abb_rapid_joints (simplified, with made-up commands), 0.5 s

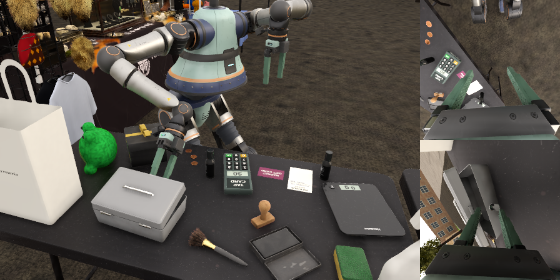R joints 55 88 -87 111 24 -76 48, 368 -592 61, 28 -71 -65, 13 69 -71, 42. L joints 108 -2 -90 76 -72 94 -102, 404 -72 259, 0 0 -100, 0 100 0, 80. Torso joints 252. Camera 1018 -1052 645, -60 63 -50, 72 69 0
T_ROB_R: MoveAbsJ [55.1,87.7,-87.1,111.3,24.3,-75.9,48.3], v10, fine, tool0;
T_ROB_R: g_MoveTo 41.6;
T_ROB_L: MoveAbsJ [108.2,-2.0,-89.6,75.7,-72.3,94.1,-101.5], v10, fine, tool0;
T_ROB_L: g_MoveTo 80.0;
Set_torso [251.7];

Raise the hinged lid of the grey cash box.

T_ROB_R: MoveAbsJ [57.9,91.7,-83.3,110.3,34.1,-71.9,51.7], v50, fine, tool0;
T_ROB_R: g_MoveTo 42.4;
T_ROB_L: MoveAbsJ [108.2,-2.0,-89.6,75.8,-72.3,94.1,-101.5], v10, fine, tool0;
